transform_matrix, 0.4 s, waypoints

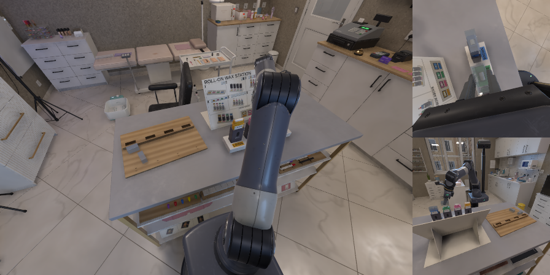R 529 -401 1099, -14 -42 -90, -99 1 16, 27. Base. Head -18 48. Camera 17 127 1575, 64 -21 -74, -32 -95 0
matrix: 0.060 -0.988 -0.144 0.529 -0.908 0.006 -0.420 -0.401 0.416 0.156 -0.896 1.099; gripper: 0.027
base: 0.000 0.000 0.000
head: -0.322 0.831

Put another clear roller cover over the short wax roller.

matrix: 0.060 -0.988 -0.144 0.528 -0.908 0.006 -0.420 -0.401 0.415 0.156 -0.896 1.092; gripper: 0.001
